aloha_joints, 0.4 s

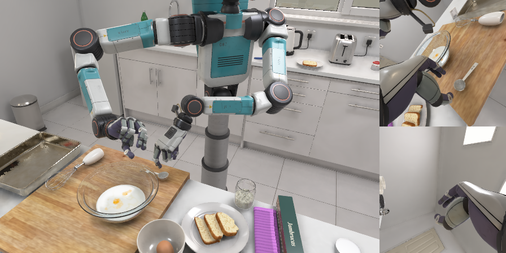R joints 106 105 -146 106 60 56 -34, 415 -461 1197, 98 -10 -18, 20 65 73, 26, tips 15 27 122, 24 68 123, 7 68 123, -9 31 78, -18 32 71. L joints 51 -14 -92 86 33 -63 33, 266 -337 1017, -1 0 -100, -33 94 0, 52, tips 15 -14 122, 24 -81 123, 7 -81 123, -9 -31 78, -19 -32 71. Torso joints 610. Camera 1046 -550 1651, -80 31 -52, 35 94 1
[0.895, -0.244, -1.609, 1.508, 0.576, -1.094, 0.570, 0.56, 0.015, -0.014, 0.122, 0.024, -0.081, 0.123, 0.007, -0.081, 0.123, -0.009, -0.031, 0.078, -0.019, -0.032, 0.071, 1.858, 1.834, -2.555, 1.846, 1.049, 0.973, -0.586, 0.28, 0.015, 0.027, 0.122, 0.024, 0.068, 0.123, 0.007, 0.068, 0.123, -0.009, 0.031, 0.078, -0.018, 0.032, 0.071, 0.610]

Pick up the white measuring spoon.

[0.774, -0.282, -1.603, 1.383, 0.504, -1.022, 0.461, 0.55, 0.015, -0.014, 0.122, 0.024, -0.081, 0.123, 0.007, -0.081, 0.123, -0.009, -0.031, 0.078, -0.018, -0.032, 0.071, 1.741, 1.721, -2.555, 1.793, 1.134, 1.137, -0.662, 0.28, 0.015, 0.027, 0.122, 0.024, 0.068, 0.123, 0.007, 0.068, 0.123, -0.009, 0.031, 0.078, -0.018, 0.033, 0.071, 0.609]
